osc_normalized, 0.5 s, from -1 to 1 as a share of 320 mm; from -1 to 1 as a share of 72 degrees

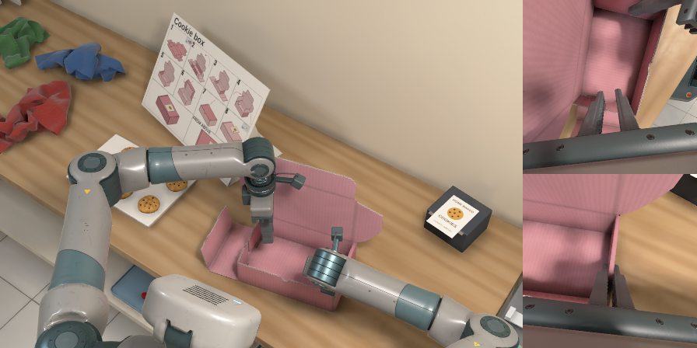R 617 -90 45, 49 -3 -87, -4 -100 1, 8. L 645 101 120, 1 -7 -100, -95 -30 1, 22. Base. Camera -402 -285 1581, 62 24 -75, 34 -94 -2

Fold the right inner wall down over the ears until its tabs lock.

[0.000, -0.001, 0.000, 0.000, 0.000, 0.000, 0.90, 0.045, -0.370, -0.013, -0.147, 0.078, 0.639, 1.00, -0.001, 0.000, 0.000]
